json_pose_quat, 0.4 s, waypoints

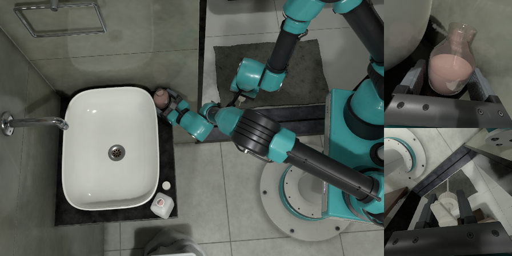R 484 -154 819, 0 0 -100, 97 -26 1, 33. L 786 -108 774, 84 -52 -14, -53 -85 0, 77. Camera 576 433 2077, 6 -32 -94, -99 -15 -1
{"right": {"position": [0.484, -0.154, 0.819], "rotation": [0.003, 0.794, 0.607, 0.001], "gripper": 0.033}, "left": {"position": [0.786, -0.108, 0.774], "rotation": [0.182, 0.725, -0.205, 0.631], "gripper": 0.077}}

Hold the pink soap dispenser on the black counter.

{"right": {"gripper": 0.029}, "left": {"position": [0.795, -0.113, 0.774]}}
